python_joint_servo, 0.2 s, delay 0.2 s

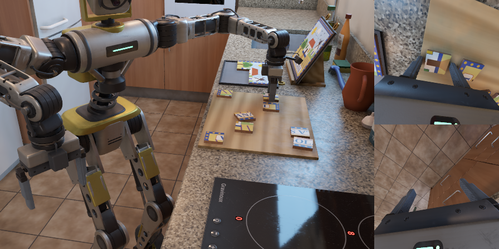R joints -32 118 22 101 111 -73 21, 410 -397 72, 0 0 -100, 0 100 0, 110. L joints 90 89 -91 101 -90 89 51, 361 478 28, 0 0 -100, 63 -78 0, 67. Torso joints 399. Base. Camera 1072 -652 584, -63 62 -47, 69 72 1
right.servo_j([-0.566, 2.063, 0.390, 1.770, 1.944, -1.278, 0.375])
right.gripper.move(0.110)
left.servo_j([1.576, 1.553, -1.595, 1.768, -1.574, 1.554, 0.892])
left.gripper.move(0.067)
torso.move(0.399)
base.move(0.000, 0.000, 0.000)

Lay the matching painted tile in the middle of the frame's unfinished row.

left.servo_j([1.575, 1.557, -1.594, 1.773, -1.576, 1.548, 0.893])
left.gripper.move(0.048)
